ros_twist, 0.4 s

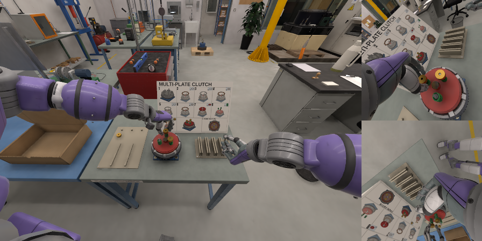R 410 -91 1020, 75 57 -33, -36 -6 -93, 14, tips 14 23 124, 24 50 125, 7 52 125, -10 43 56. L 441 185 984, -1 0 -100, -85 52 1, 27, tips 15 -26 124, 24 -68 125, 7 -68 125, -10 -40 65. Base. Head 14 45. Camera 83 19 1437, 69 17 -70, 24 -97 0

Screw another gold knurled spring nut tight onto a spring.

right_twist: {linear: {x: 0.000, y: 0.000, z: 0.000}, angular: {x: 0.00, y: 0.00, z: 0.00}}
right_gripper: {position: 0.014}
right_thumb: {thumb_x: 0.000, thumb_y: 0.000, thumb_z: 0.000}
right_index: {index_x: 0.000, index_y: 0.000, index_z: 0.000}
right_middle: {middle_x: 0.000, middle_y: 0.000, middle_z: 0.000}
right_ring: {ring_x: 0.000, ring_y: 0.000, ring_z: 0.000}
left_twist: {linear: {x: 0.003, y: -0.001, z: 0.000}, angular: {x: 0.00, y: -0.01, z: 1.80}}
left_gripper: {position: 0.027}
left_thumb: {thumb_x: 0.000, thumb_y: 0.000, thumb_z: 0.000}
left_index: {index_x: 0.000, index_y: 0.000, index_z: 0.000}
left_middle: {middle_x: 0.000, middle_y: 0.000, middle_z: 0.000}
left_ring: {ring_x: 0.000, ring_y: 0.000, ring_z: 0.003}
cmd_vel: {linear: {x: 0.000, y: 0.000}, angular: {z: 0.000}}
head: {pan: 0.00, tilt: 0.00}
